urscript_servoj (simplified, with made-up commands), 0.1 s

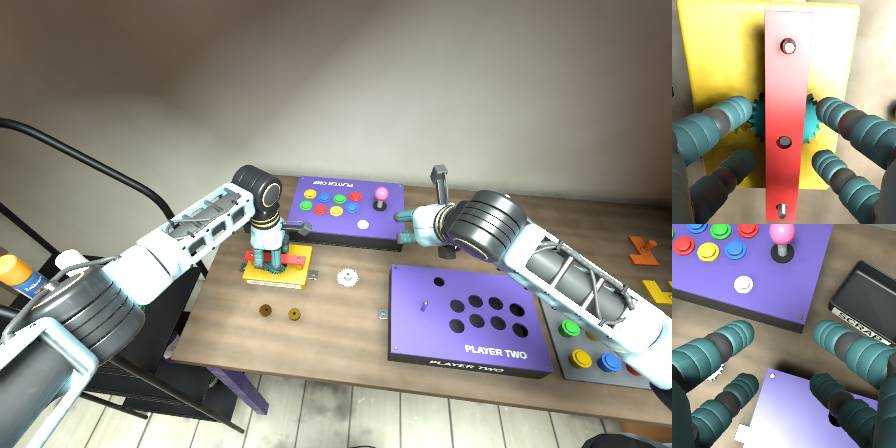R joints 17 49 -30 132 25 -81 136, 492 -209 218, 65 4 -75, 6 -100 0, 33, tips 19 -25 131, 19 24 131, -19 24 131, -19 -24 131. L joints 57 10 -66 55 54 -84 28, 553 80 66, 0 0 -100, -98 21 0, 35, tips 18 26 130, 19 -26 131, -19 -26 131, -19 26 131. Torso joints 786. Base. Head -7 50. Camera 130 -10 681, 63 -8 -77, -12 -99 0
right: servoj([0.2891, 0.8594, -0.5201, 2.3011, 0.4322, -1.4136, 2.3748])
right: rq_move(181)
right: set_thumb([0.019, -0.025, 0.131])
right: set_index([0.019, 0.024, 0.131])
right: set_middle([-0.019, 0.024, 0.131])
right: set_ring([-0.019, -0.024, 0.131])
left: servoj([0.9945, 0.1720, -1.1566, 0.9609, 0.9438, -1.4687, 0.4864])
left: rq_move(174)
left: set_thumb([0.018, 0.026, 0.130])
left: set_index([0.019, -0.026, 0.131])
left: set_middle([-0.019, -0.026, 0.131])
left: set_ring([-0.019, 0.026, 0.131])
set_torso([0.786])
set_base([0.000, 0.000, 0.0000])
set_head([-0.1199, 0.8786])

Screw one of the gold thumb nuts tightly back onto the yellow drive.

right: rq_move(180)
right: set_middle([-0.019, 0.024, 0.132])
left: servoj([1.0005, 0.1793, -1.1523, 0.9783, 0.9473, -1.4841, 0.4922])
left: rq_move(176)
left: set_thumb([0.019, 0.026, 0.130])
left: set_index([0.019, -0.025, 0.131])
left: set_ring([-0.019, 0.025, 0.131])
set_base([0.000, 0.000, -0.0001])
